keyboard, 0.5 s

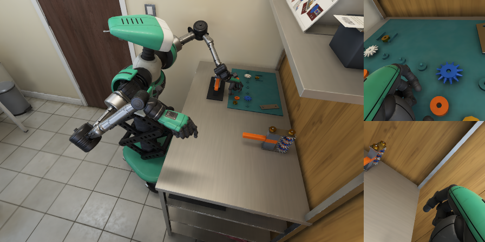R 12 561 474, 30 95 -8, 91 -31 -28, 39, tips 15 10 125, 16 84 126, 7 44 74, -10 40 66, -21 39 59. L 356 781 1018, 16 95 -27, -83 -2 -55, 27, tips 16 -18 106, 16 -76 107, 6 -44 74, -10 -40 66, -22 -39 60. Base. Camera 815, -1 71 70, 100 1 0

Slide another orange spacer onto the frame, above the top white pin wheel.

L> d9 f28 s16 q5
